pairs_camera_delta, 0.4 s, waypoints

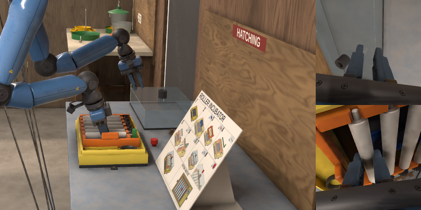R -189 105 1892, 22 82 53, -16 -51 85, 23. L -82 -82 2235, 31 87 38, -95 27 16, 22. Base. Camera 710, 5 -96 -28

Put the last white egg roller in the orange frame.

R: position x=+0 y=+2 z=+1 grip=+15 | L: position x=+0 y=+0 z=+0 | base forward=+0 left=+0 turn_left=+0.0
